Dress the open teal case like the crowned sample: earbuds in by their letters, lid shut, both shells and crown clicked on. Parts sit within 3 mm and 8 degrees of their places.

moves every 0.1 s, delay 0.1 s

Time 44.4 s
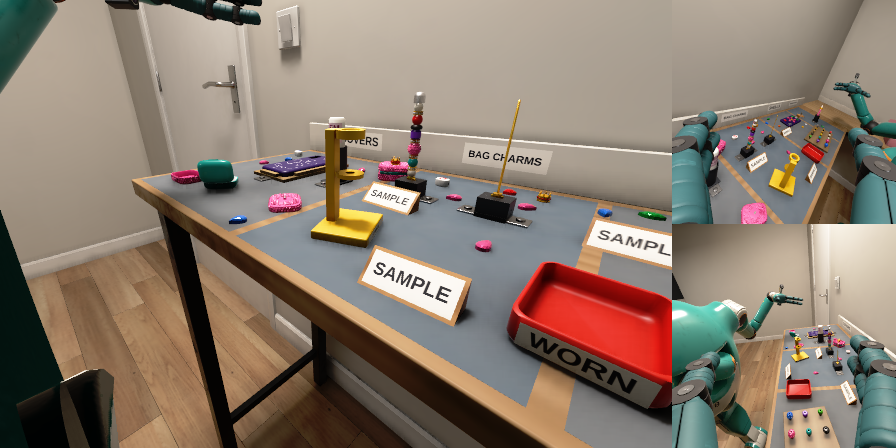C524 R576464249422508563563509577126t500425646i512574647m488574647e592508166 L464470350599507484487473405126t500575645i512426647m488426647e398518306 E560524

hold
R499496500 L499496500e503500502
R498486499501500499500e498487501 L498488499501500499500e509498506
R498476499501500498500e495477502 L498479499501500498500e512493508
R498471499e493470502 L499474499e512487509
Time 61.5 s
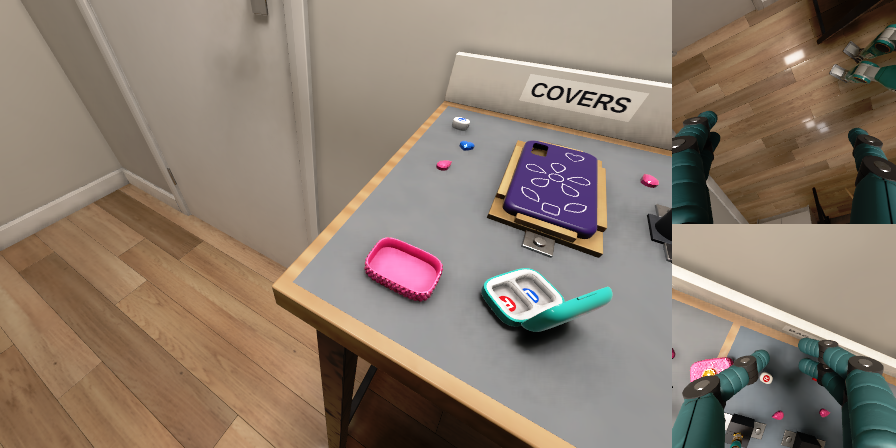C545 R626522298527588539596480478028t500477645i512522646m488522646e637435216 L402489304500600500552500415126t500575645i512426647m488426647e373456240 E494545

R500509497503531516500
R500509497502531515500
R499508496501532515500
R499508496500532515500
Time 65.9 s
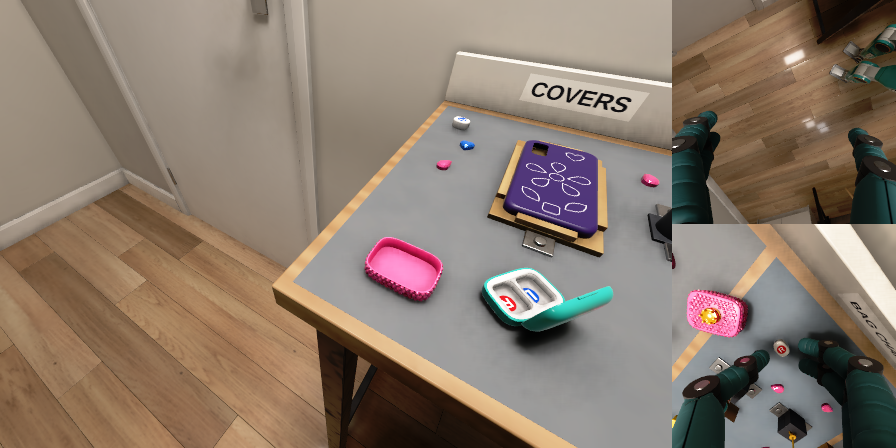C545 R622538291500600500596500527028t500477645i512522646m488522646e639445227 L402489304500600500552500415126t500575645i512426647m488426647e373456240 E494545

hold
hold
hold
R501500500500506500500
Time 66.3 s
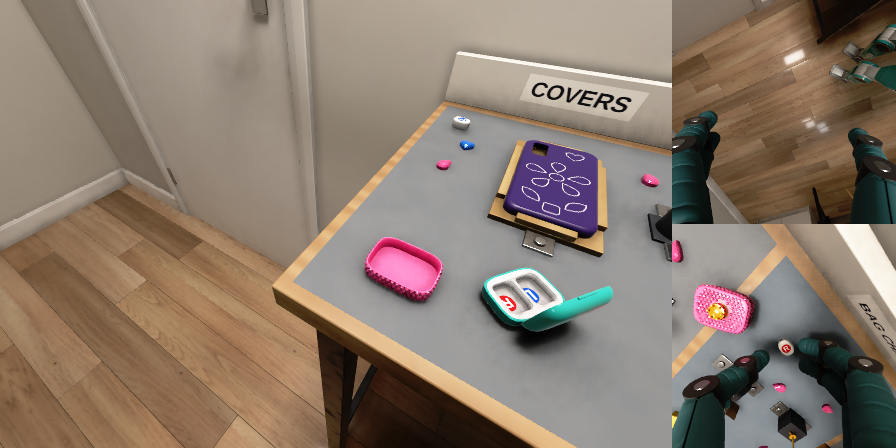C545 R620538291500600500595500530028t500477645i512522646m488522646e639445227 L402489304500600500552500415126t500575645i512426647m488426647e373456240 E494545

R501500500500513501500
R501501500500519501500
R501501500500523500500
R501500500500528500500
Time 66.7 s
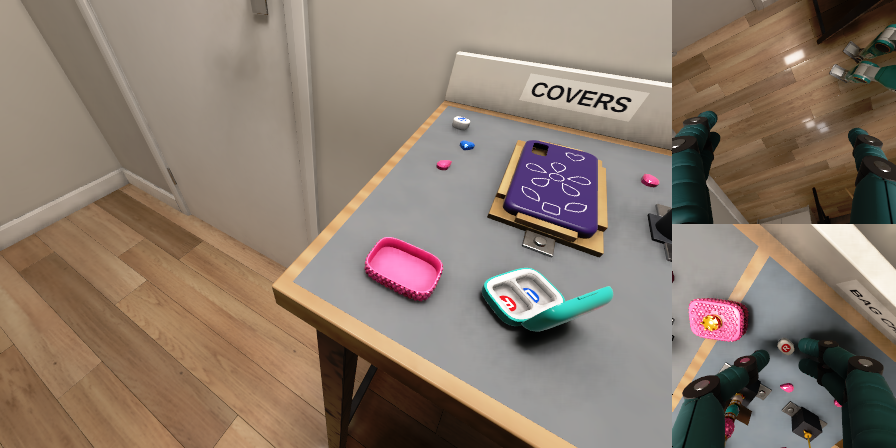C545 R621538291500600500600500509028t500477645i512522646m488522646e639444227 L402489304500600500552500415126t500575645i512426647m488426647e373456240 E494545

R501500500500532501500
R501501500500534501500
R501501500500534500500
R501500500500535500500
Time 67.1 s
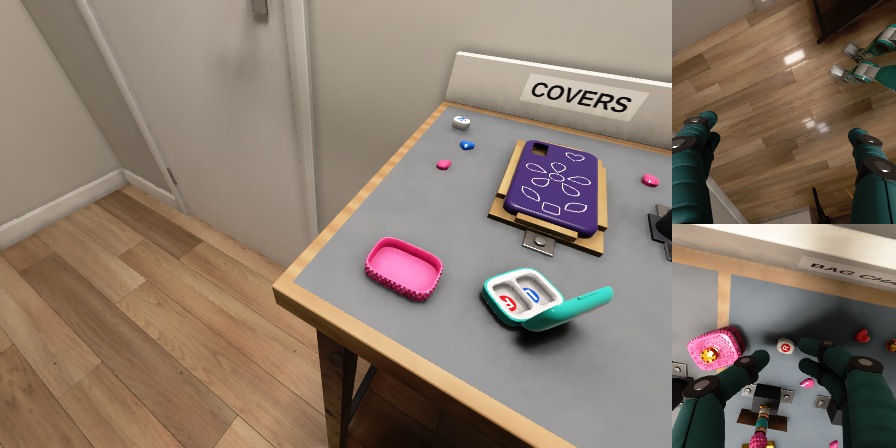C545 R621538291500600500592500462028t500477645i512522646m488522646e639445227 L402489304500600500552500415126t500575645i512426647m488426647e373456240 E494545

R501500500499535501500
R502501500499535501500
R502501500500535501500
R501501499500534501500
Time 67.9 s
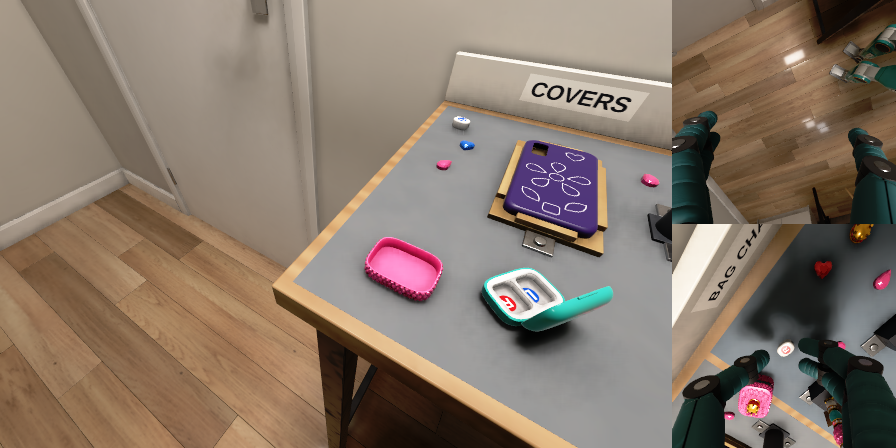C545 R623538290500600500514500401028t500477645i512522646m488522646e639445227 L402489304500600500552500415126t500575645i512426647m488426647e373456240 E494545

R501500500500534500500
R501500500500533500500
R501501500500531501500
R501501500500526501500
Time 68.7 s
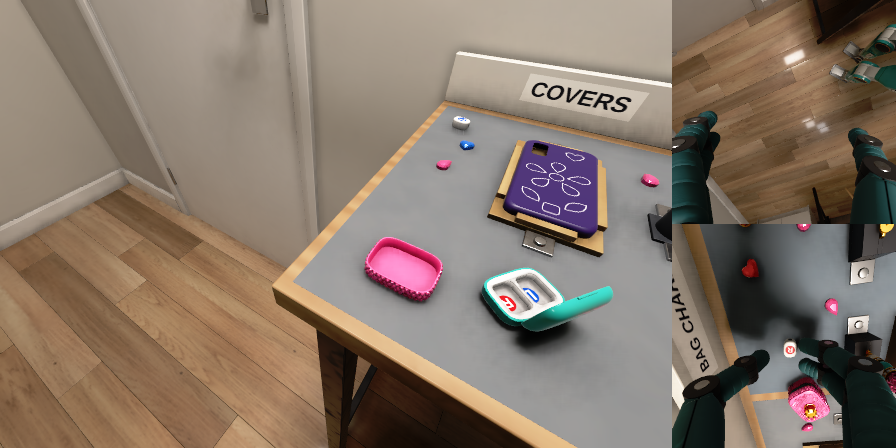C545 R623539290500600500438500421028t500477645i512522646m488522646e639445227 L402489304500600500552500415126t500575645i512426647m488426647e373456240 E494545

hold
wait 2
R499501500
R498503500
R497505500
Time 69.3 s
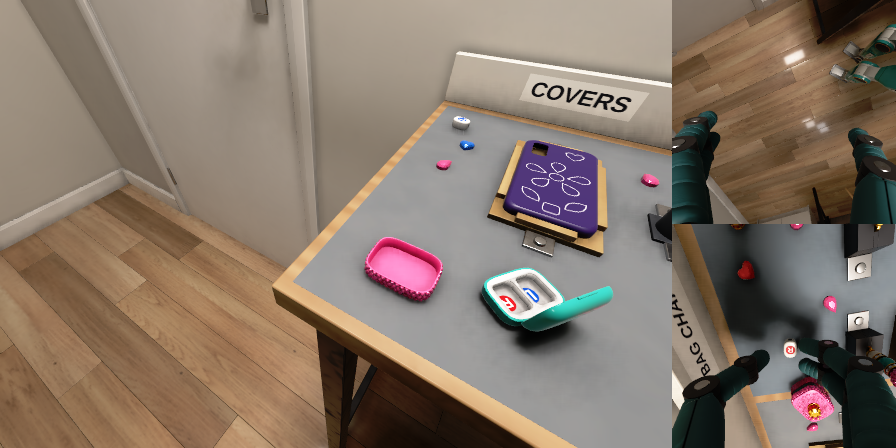C545 R623539290500600500436500423028t500477645i512522646m488522646e639445227 L402489304500600500552500415126t500575645i512426647m488426647e373456240 E494545

R498505500499500500500
R498505500
R499506500
R500506500
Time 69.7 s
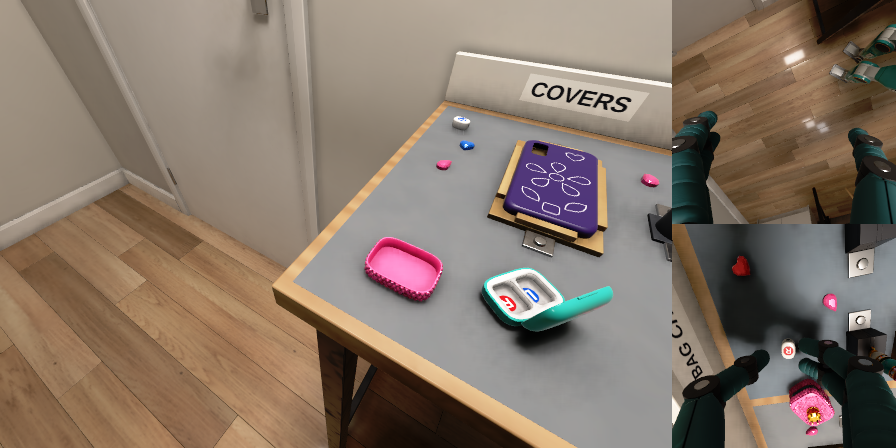C545 R622541291500600500436500423028t500477645i512522646m488522646e639446228 L402489304500600500552500415126t500575645i512426647m488426647e373456240 E494545

R501506500
R500506500
R500506500
R500505500
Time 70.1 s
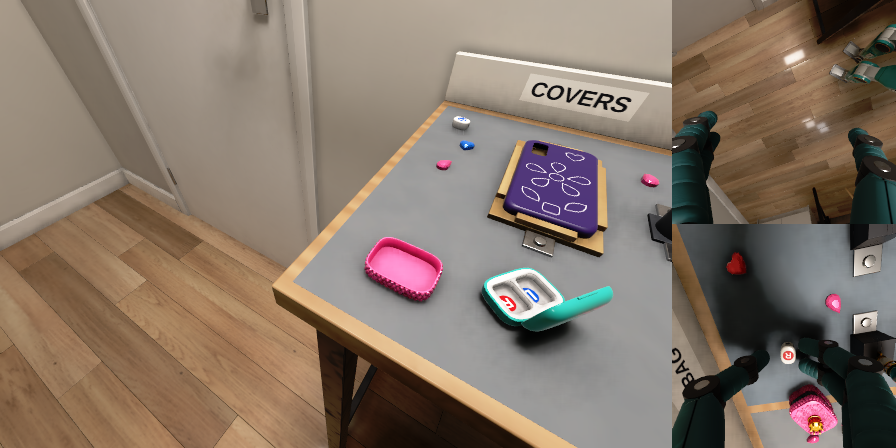C545 R622544290500600499436500423028t500477645i512522646m488522646e639448229 L402489304500600500552500415126t500575645i512426647m488426647e373456240 E494545

R500505500
hold
hold
hold
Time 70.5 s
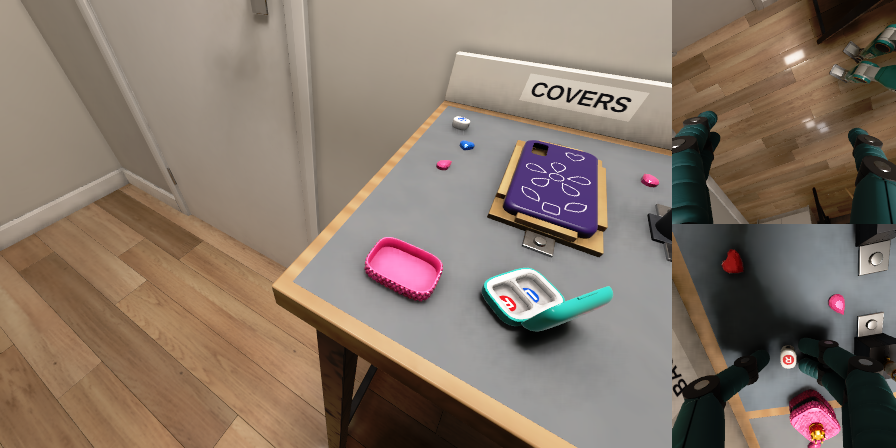C545 R622546290500600500436500423028t500477645i512522646m488522646e639448229 L402489304500600500552500415126t500575645i512426647m488426647e373456240 E494545

Rt500504500i500497500m500497500
Rt500505500i500496500m500496500
Rt500505500m500496500
Rt500505500i500496500m500496500
R500500500t500505500i500496500m500496500
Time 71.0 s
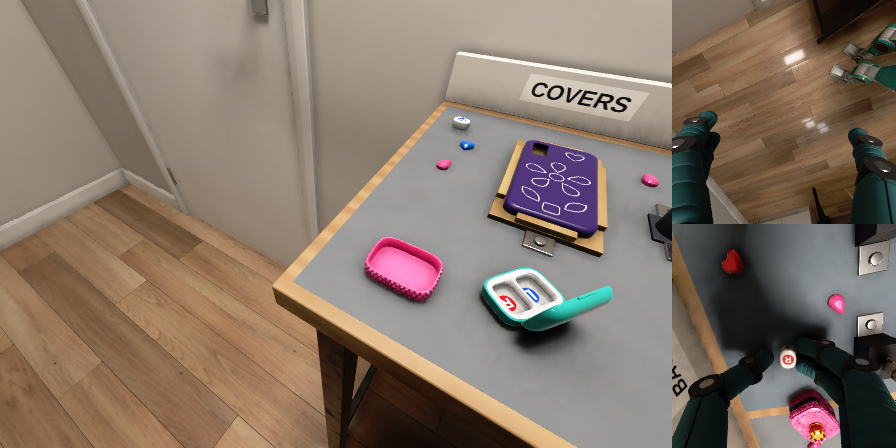C545 R622546290500600500436500423020t500482645i512519646m488519646e639448229 L402489304500600500552500415126t500575645i512426647m488426647e373456240 E494545

Rt500505500m500496500
Rt500505500i500496500m500496500
Rt500505500i500496500m500496500
Rt500499500i500496500m500501500
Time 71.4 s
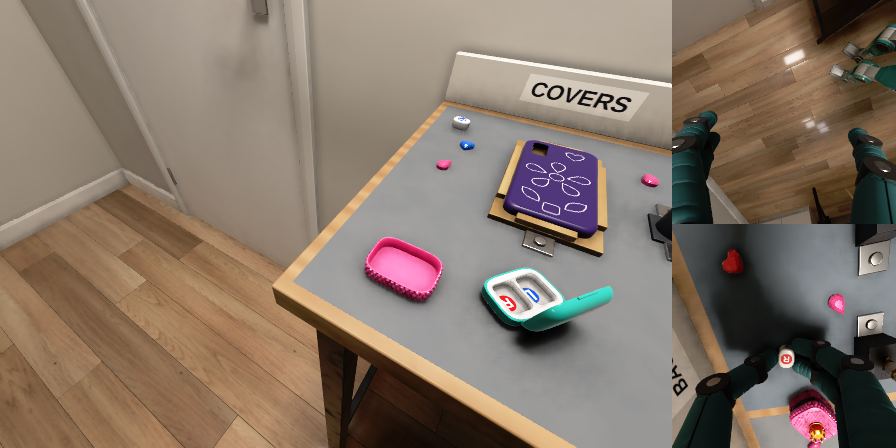C545 R622545290500600500436500423012t500486646i512515646m488515647e639448229 L402489304500600500552500415126t500575645i512426647m488426647e373456240 E494545

Rt500502499i500500499m500499499
Rt500506498i500498499m500496499
Rt500509497i500496499m500493498
Ri500495499
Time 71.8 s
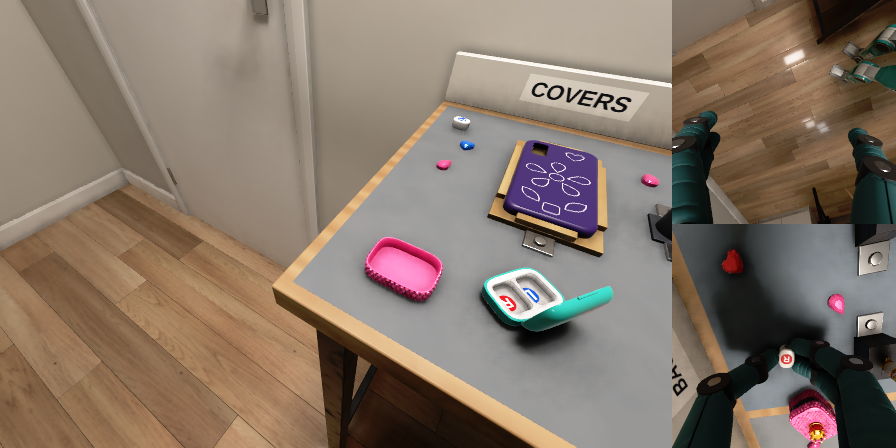C545 R622545290500600500436500423010t500487646i512515646m488515647e639448229 L402489304500600500552500415126t500575645i512426647m488426647e373456240 E494545

Ri500494498m500493498
hold
Rt500508497
hold
R500498500500499500500m500493497
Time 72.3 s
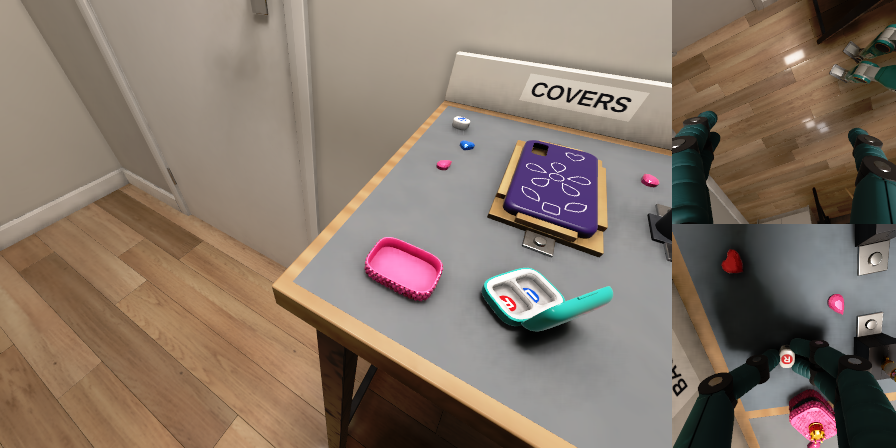C545 R622546290500600500436500423009t500488645i512514646m488515647e639448229 L402489304500600500552500415126t500575645i512426647m488426647e373456240 E494545

R500489500500497500500m500492497
R500478500500494500500
R500467500500489500500
R499458500500483500500
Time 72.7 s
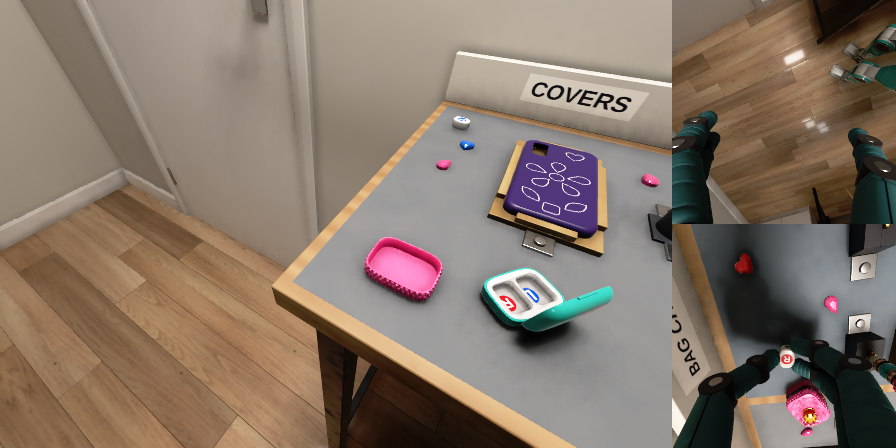C545 R622539290500600499441500419009t500488646i512514646m488515646e639446228 L402489304500600500552500415126t500575645i512426647m488426647e373456240 E494545

R498449499500477500500
R497443499500474500500
R494440498500472500500
R488441497500471500500
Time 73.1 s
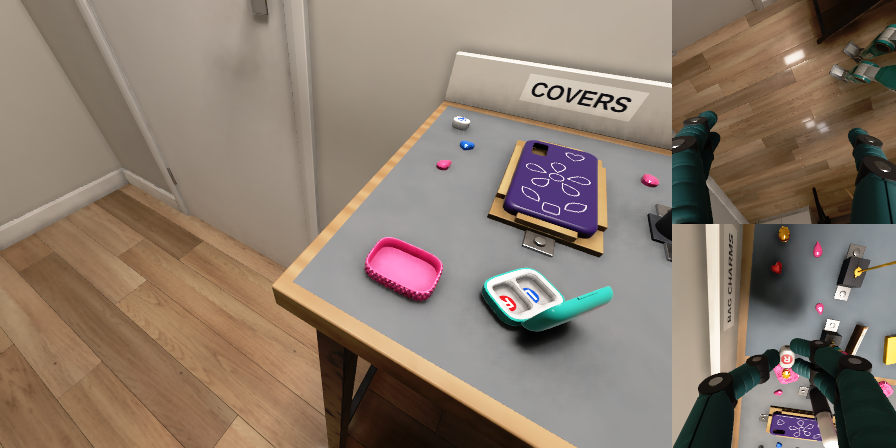C545 R621517290500600500472500404009t500488646i512514646m488515646e638438222 L402489304500600500552500415126t500575645i512426647m488426647e373456240 E494545

R472452493500471500500e500496492
R456466490500471500500
R444478488500471500500
R440488487500471500500
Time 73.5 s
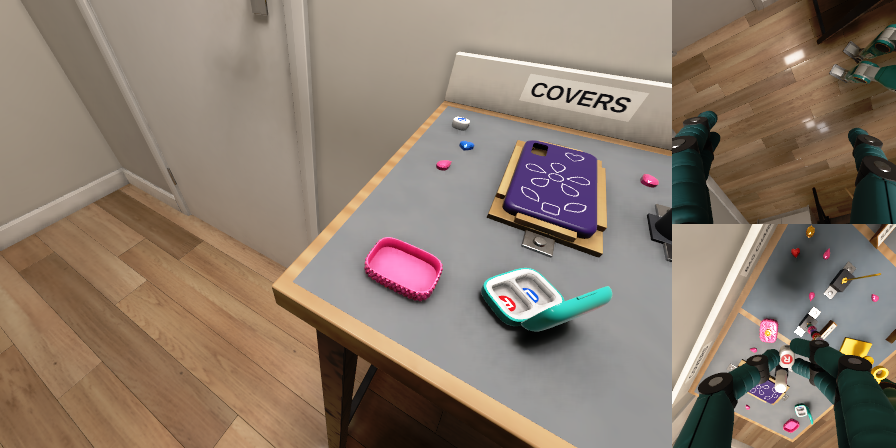C545 R608498287500600500515500401009t500488646i512514646m488515646e637435218 L402489304500600500552500415126t500575645i512426647m488426647e373456240 E494545

R439494487500471500500
R439497486499472500500
R439499486499472500500
R438500486500472501500
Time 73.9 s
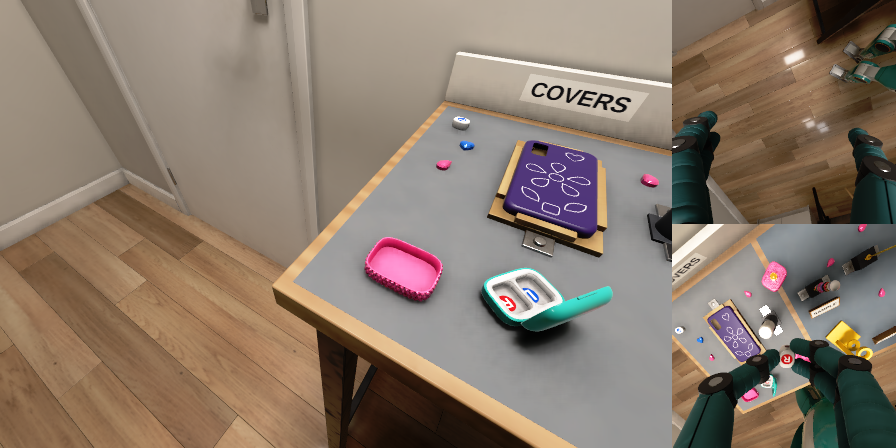C545 R582496281501600500555500416009t500488646i512514646m488515646e636439229 L402489304500600500552500415126t500575645i512426647m488426647e373456240 E494545

R438501486500472501500
R438503486499471500500e472514561
R439506487499472500500
R440511487500472500500
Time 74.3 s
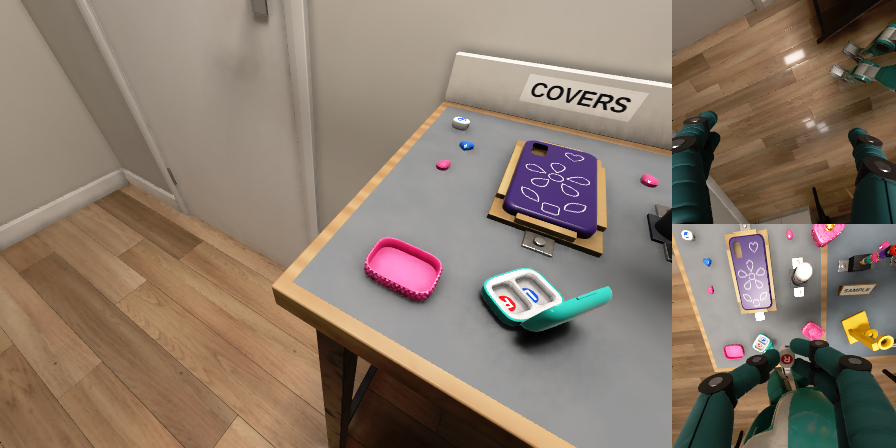C545 R555496276501600500585500447009t500488646i512514646m488515646e628445253 L402489304500600500552500415126t500575645i512426647m488426647e373456240 E494545

R446522487500471500500
R455534489500471500500
R472545494500473501500
R488552498500475501500e490533510
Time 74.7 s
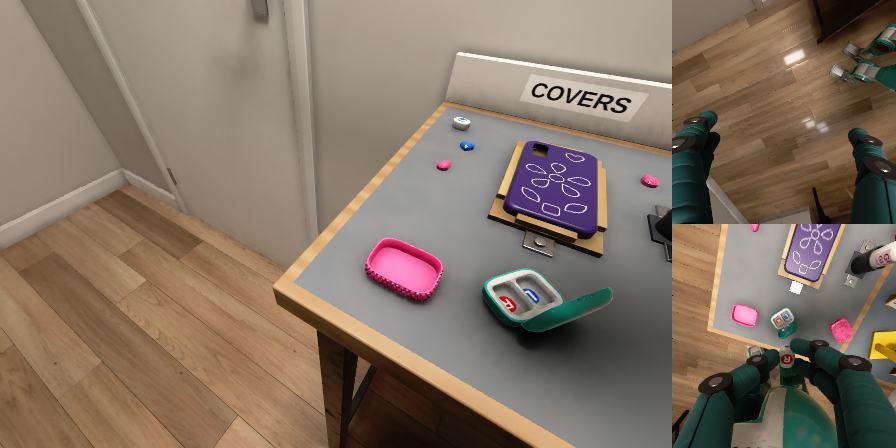C545 R534507271501600500599499486009t500488646i512514646m488515646e609454275 L402489304500600500552500415126t500575645i512426647m488426647e373456240 E494545

R497549500500478500500
R499540500500481500500
R499530500501486500500
R501524500501490500500
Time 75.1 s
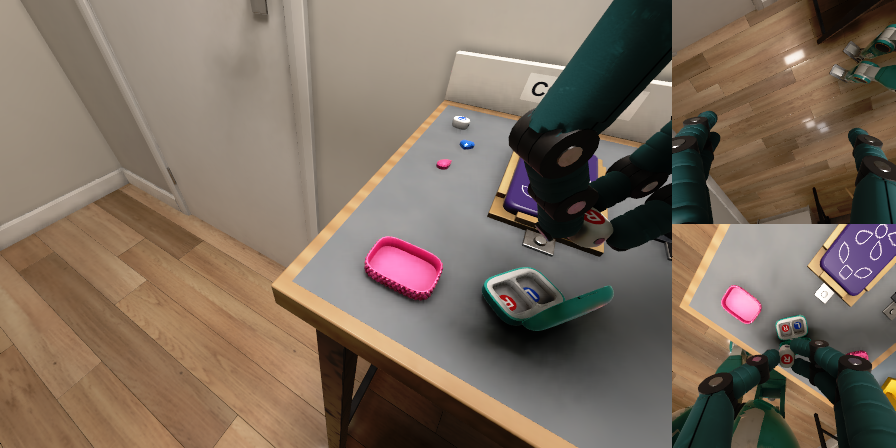C545 R532526271500600500598500518009t500488646i512514646m488515646e606467278 L402489304500600500552500415126t500575645i512426647m488426647e373456240 E494545

R501513500500494501500
hold
R500500500500500500500
hold
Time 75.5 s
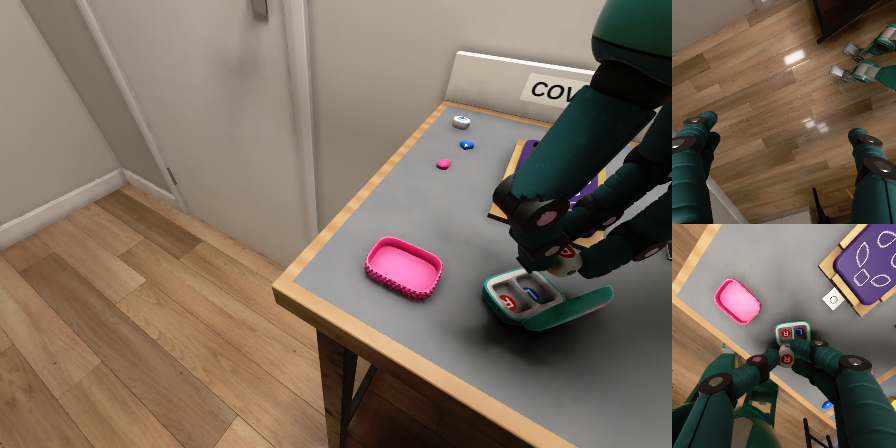C545 R532531271500600500597500525009t500488646i512514646m488515646e606471278 L402489304500600500552500415126t500575645i512426647m488426647e373456240 E494545

R500499501
R501493505
R502488511
R502486519
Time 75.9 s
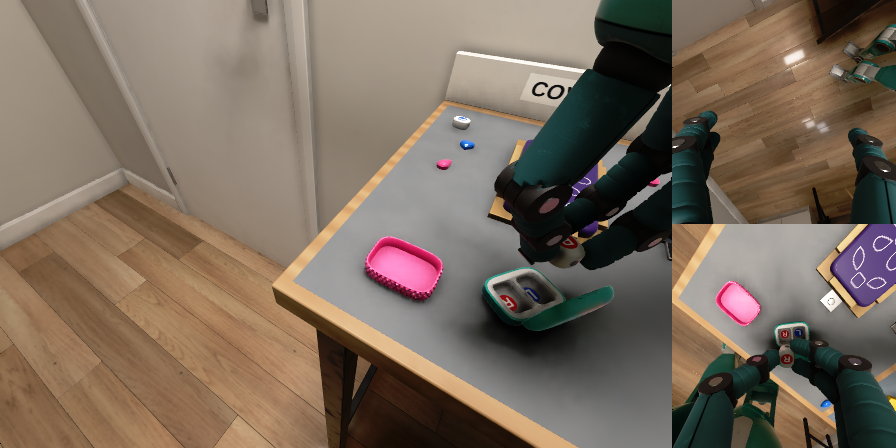C545 R533529272500600500597500525009t500488646i512514646m488515646e607470278 L402489304500600500552500415126t500575645i512426647m488426647e373456240 E494545

R503486526501500500500
R504484530502500501500
R505481530504500502500
R504482526505500502500
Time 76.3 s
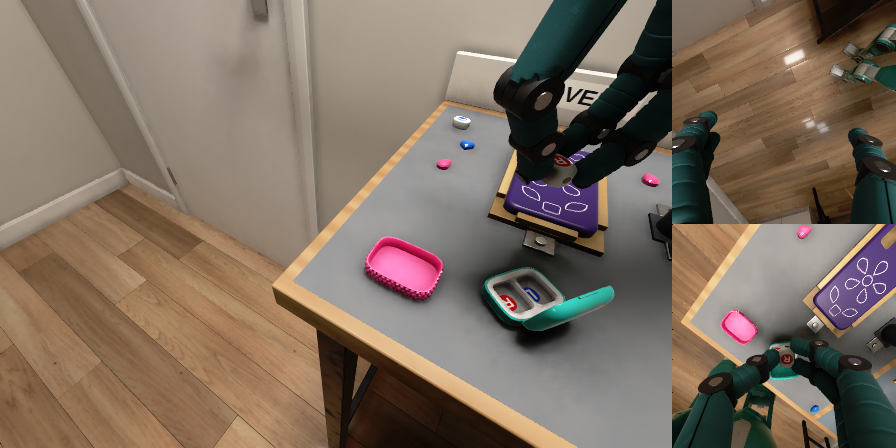C545 R534523284499600502597500525009t500488646i512514646m488515646e608466277 L402489304500600500552500415126t500575645i512426647m488426647e373456240 E494545

R503485521504500501500
R502489515503500501500
R502493511503500501500
R501497506
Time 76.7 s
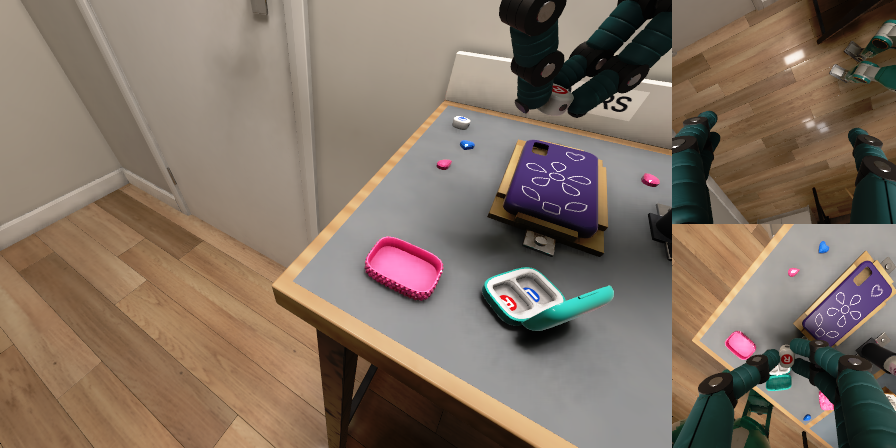C545 R535517292497600507597501525009t500488646i512514646m488515646e610462276 L402489304500600500552500415126t500575645i512426647m488426647e373456240 E494545

hold
hold
hold
B497505501
B493513502
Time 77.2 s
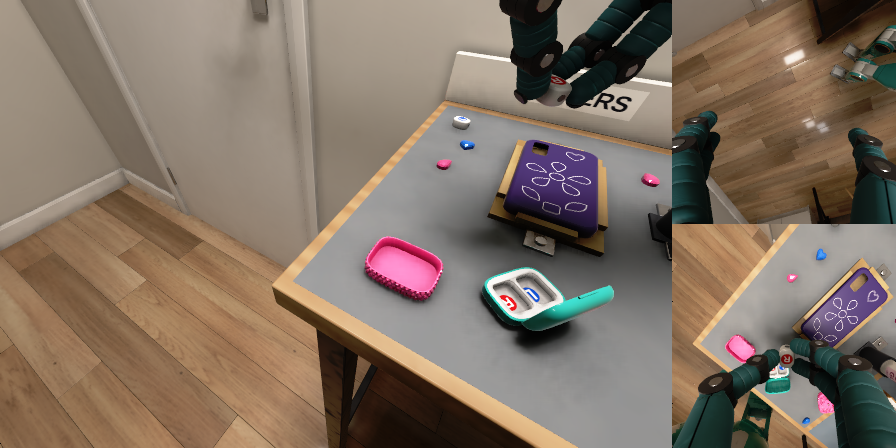C545 R535516293497600509597501525009t500488646i512514646m488515646e610462275 L402489304500600500552500415126t500575645i512426647m488426647e373456240 E494545

B489521504
B486526505
B485528505
B487526505
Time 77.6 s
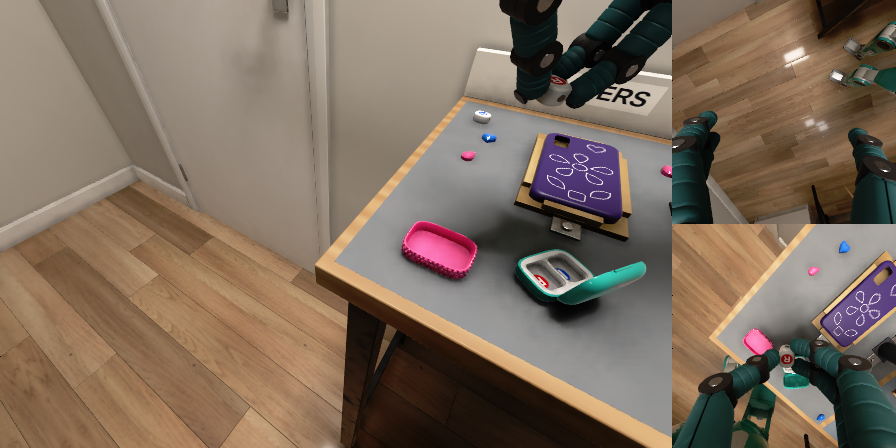C545 R531515295497600509597501525009t500488646i512514646m488515646e607460278 L397487307500600500552500415126t500575645i512426647m488426647e370454244 E494545

B490520504
B494512502
R502500501
hold
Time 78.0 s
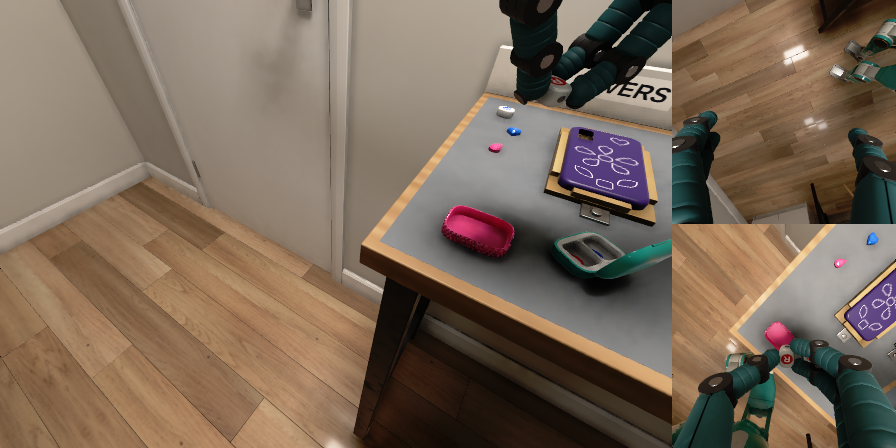C544 R534516295497600509597500526009t500488646i512514646m488515646e610461279 L401488305500600500553500415126t500575645i512426647m488426647e373455241 E494545

hold
hold
hold
hold
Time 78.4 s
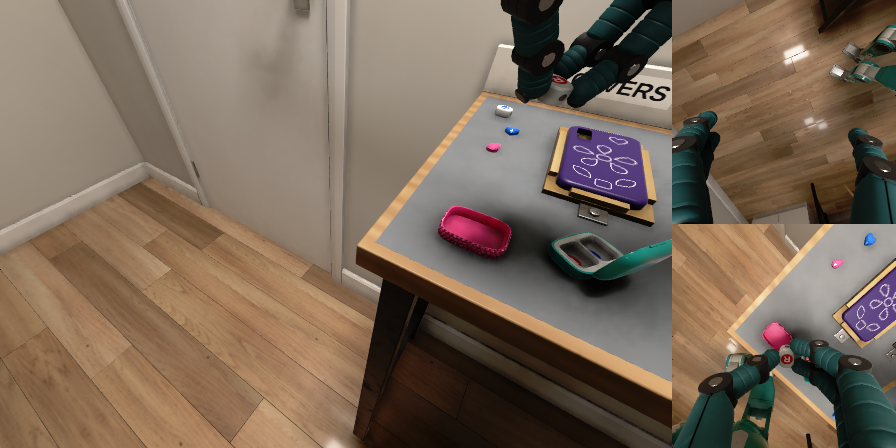C544 R535516295497600508597501526009t500488646i512514646m488515646e609461278 L401488305500600500553500415126t500575645i512426647m488426647e373455241 E494545

hold
hold
R505504495498499499500
R510509490497497499500
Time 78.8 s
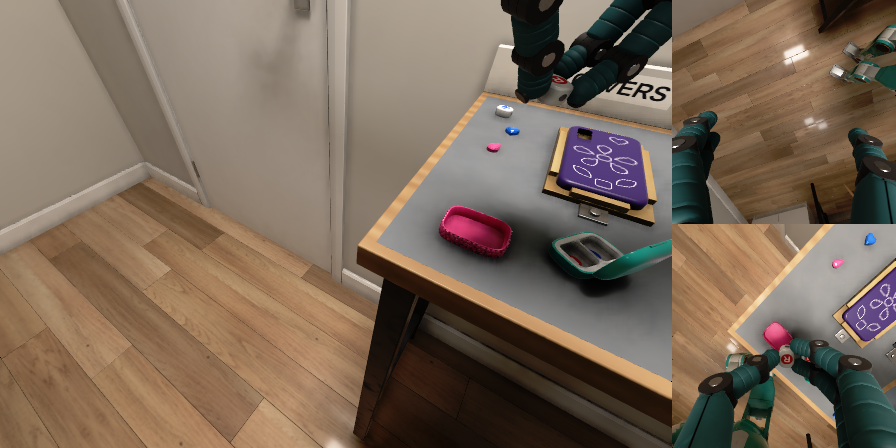C544 R535516295497600508597501526009t500488646i512514646m488515646e610461278 L401488305500600500553500415126t500575645i512426647m488426647e373455241 E494545

R515514486496496499500
R519517484496495498500
R521519481496495498500
R522519479497495499500
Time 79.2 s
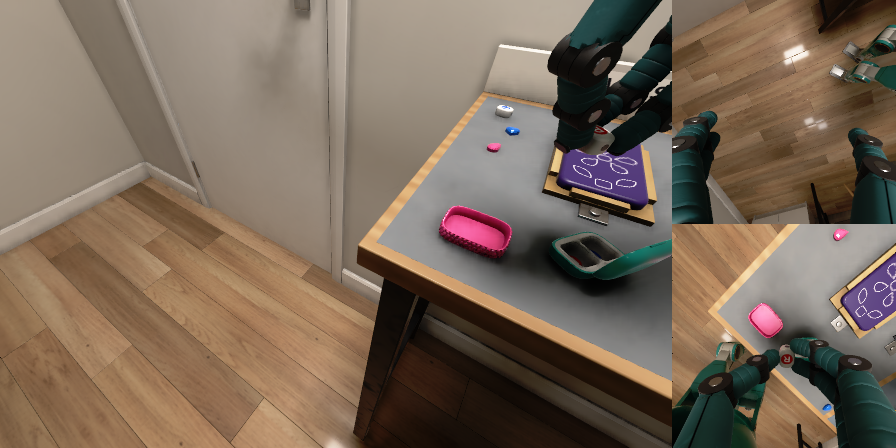C544 R542522289499600502595500532009t500488646i512514646m488515646e614463275 L401488305500600500553500415126t500575645i512426647m488426647e373455241 E494545

R520515481498495499500
R517512484500495499500
R511510490500497500500
R506510494500498500500i500494498m500493498
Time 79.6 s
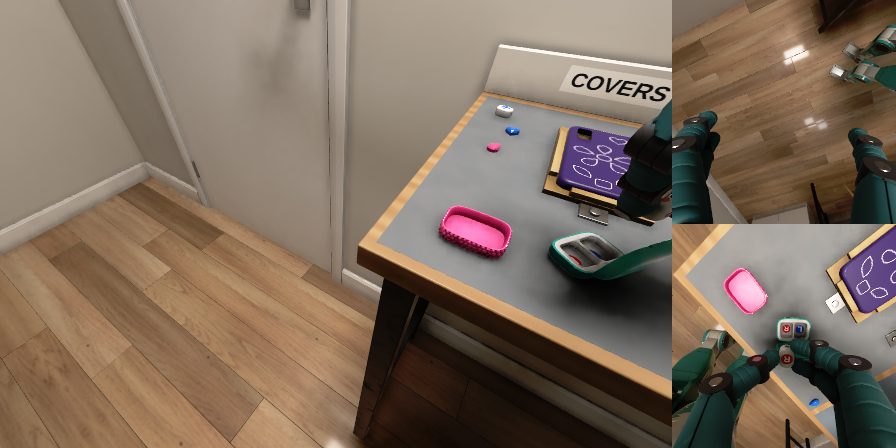C544 R550528281500600500592500539009t500488646i512514646m488515646e622464267 L401488305500600500553500415126t500575645i512426647m488426647e373455241 E494545

hold
R500502500
hold
hold
R497501504
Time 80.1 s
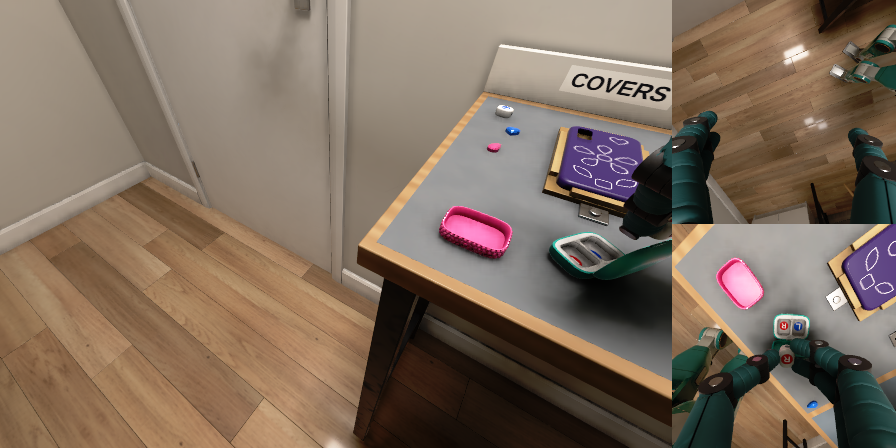C544 R551530280500600500592500540009t500488646i512514646m488515647e623464266 L401488305500600500553500415126t500575645i512426647m488426647e373455241 E494545

R495504509
R495510510499501500500
R496516507499502500500
R498518504
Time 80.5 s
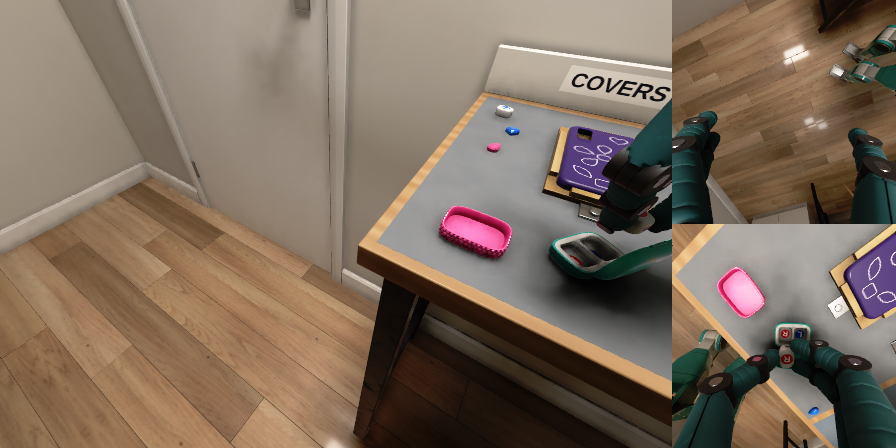C544 R549532283500600500592500539009t500488646i512514646m488515647e621466268 L401488305500600500553500415126t500575645i512426647m488426647e373455241 E494545

R499516502
R500513500
R500509500
R500505500
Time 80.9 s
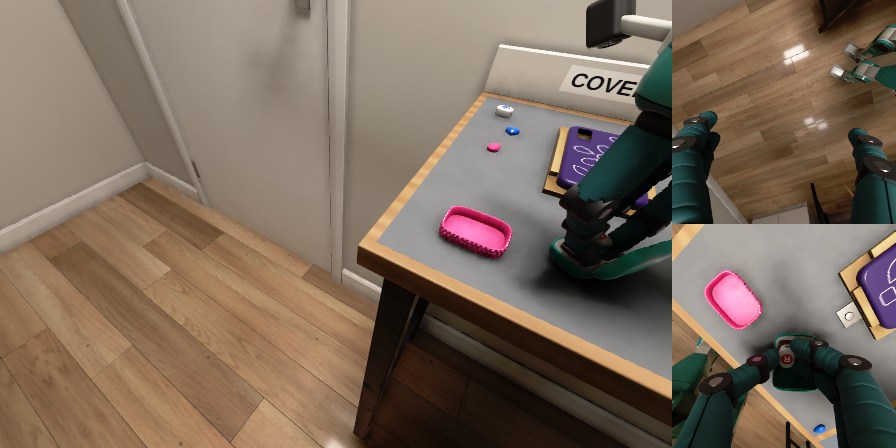C544 R548539284500600499592500538009t500488646i512514646m488515647e620471268 L401488305500600500553500415126t500575645i512426647m488426647e373455241 E494545

hold
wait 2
R500500500
R500502500
R500504500
